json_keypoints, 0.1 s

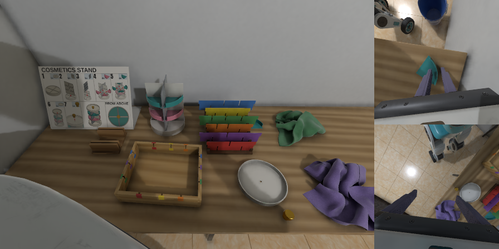R 310 -290 344, 0 0 -100, 58 81 0, 128. L 37 696 31, 0 0 -100, -70 72 0, 29. Base. Camera 143 38 583, 64 33 -69, 46 -89 0
{"right": {"points": [309.9, -290.1, 463.7, 267.0, -350.3, 343.7, 353.3, -230.0, 343.8]}, "left": {"points": [36.6, 696.2, 150.6, 20.2, 713.6, 30.5, 54.1, 678.7, 30.7]}, "base": [0.0, 0.0, 0.000]}

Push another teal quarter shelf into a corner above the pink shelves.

{"right": {"points": [309.9, -290.1, 463.7, 267.0, -350.3, 343.7, 353.2, -230.1, 343.7]}, "left": {"points": [36.6, 696.1, 144.7, 20.1, 713.7, 24.7, 54.1, 678.8, 24.8]}}
